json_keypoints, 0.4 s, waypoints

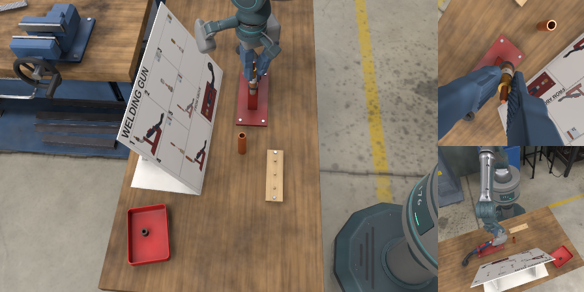R 649 -165 210, 0 1 -100, 86 51 0, 14. Base. Camera 568 440 928, 14 -47 -87, -98 -19 -6
{"arm": {"points": [649.6, -166.4, 329.6, 634.7, -174.0, 209.5, 664.0, -156.7, 209.6]}, "base": [0.0, 0.0, 0.000]}

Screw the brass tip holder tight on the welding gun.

{"arm": {"points": [650.5, -172.6, 329.0, 635.5, -166.2, 209.1, 664.7, -177.3, 208.9]}}
